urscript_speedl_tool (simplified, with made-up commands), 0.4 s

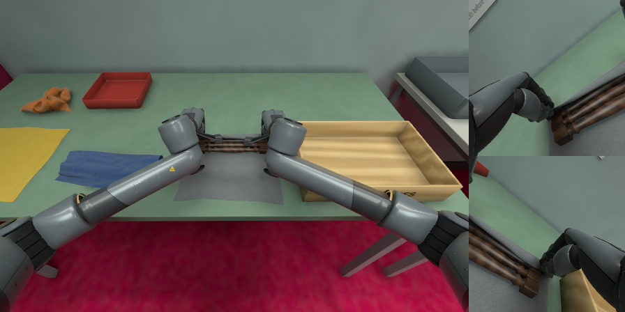R 104 488 527, 0 94 34, 0 -34 94, 0, tips 15 41 124, 24 49 124, 6 50 126, -13 47 121. L -110 481 528, 1 94 34, 1 34 -94, 0, tips 15 -38 125, 24 -51 125, 6 -50 125, -13 -48 121. Base. Head 0 49. Camera 537, 0 75 66, 100 0 0

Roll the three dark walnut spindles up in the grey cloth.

right: speedl(in_tool([-0.001, -0.023, -0.002, -0.15, 0.00, 0.00]), a=5)
right: rq_move(255)
right: set_thumb([0.000, 0.000, 0.000])
right: set_index([0.000, 0.000, 0.000])
right: set_middle([0.000, 0.000, 0.000])
right: set_ring([0.000, 0.000, 0.000])
left: speedl(in_tool([0.000, 0.024, 0.002, 0.15, 0.00, 0.00]), a=5)
left: rq_move(254)
left: set_thumb([0.000, 0.000, 0.000])
left: set_index([0.000, 0.000, 0.000])
left: set_middle([0.000, 0.000, 0.000])
left: set_ring([0.000, 0.000, 0.000])
set_base([0.000, 0.000, 0.000])
set_head([0.00, 0.00])
